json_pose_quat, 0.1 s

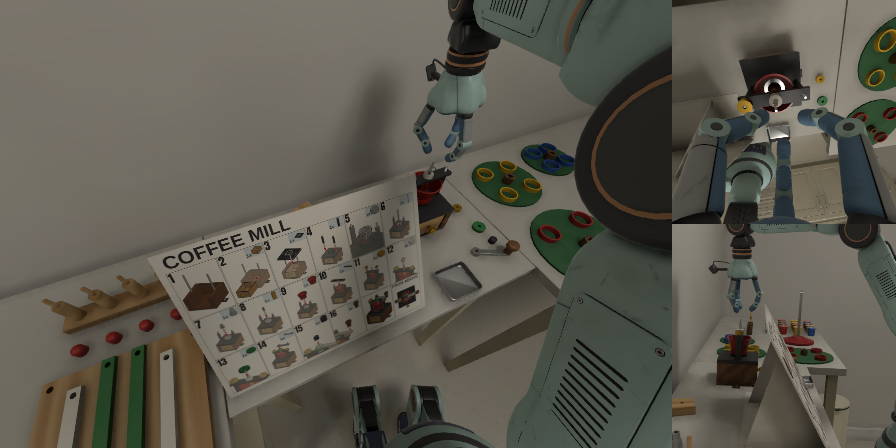R 498 -16 238, -2 -10 -99, -24 -96 11, 39, tips 0 -28 147, 24 13 146, -24 13 147. Camera 52 209 557, 61 0 -79, -1 -100 0
{"arm": {"position": [0.498, -0.016, 0.238], "rotation": [0.053, 0.991, -0.122, -0.004], "gripper": 0.039, "thumb": [0.000, -0.028, 0.147], "index": [0.024, 0.013, 0.146], "middle": [-0.024, 0.013, 0.147]}}

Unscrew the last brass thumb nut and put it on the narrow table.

{"arm": {"position": [0.490, 0.011, 0.236], "rotation": [0.061, 0.941, -0.332, 0.008], "middle": [-0.024, 0.014, 0.147]}}
